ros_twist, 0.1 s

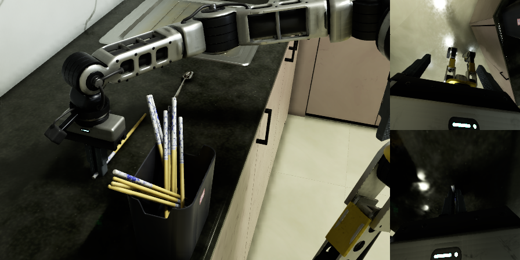R 583 -322 12, 0 0 -100, 68 -73 0, 6. L 341 151 295, 0 0 -100, 0 -100 0, 110. Camera 732 363 596, -38 -72 -59, -89 46 1

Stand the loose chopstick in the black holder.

right_twist: {linear: {x: -0.002, y: 0.007, z: 0.135}, angular: {x: 0.07, y: -0.14, z: 0.05}}
right_gripper: {position: 0.000}
left_twist: {linear: {x: 0.000, y: 0.000, z: 0.000}, angular: {x: 0.00, y: 0.00, z: 0.00}}
left_gripper: {position: 0.110}
